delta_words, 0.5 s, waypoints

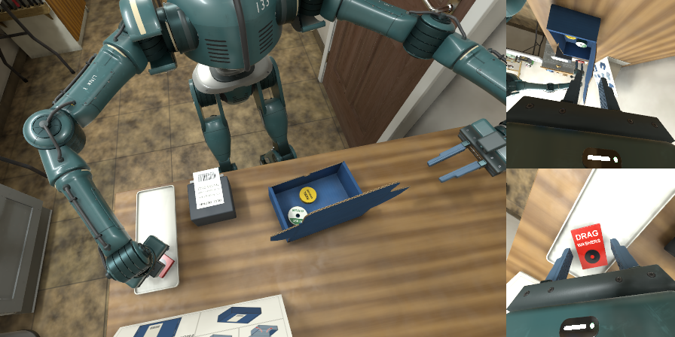R -312 713 81, -17 98 11, 54 0 84, 71. L 385 539 249, -81 51 -27, 32 0 -95, 31. Base. Camera 1544, -6 90 44, 100 6 0

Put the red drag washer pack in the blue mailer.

R left 1 down 9 away 1 tipaway 0 close 40 L right 0 B500500500
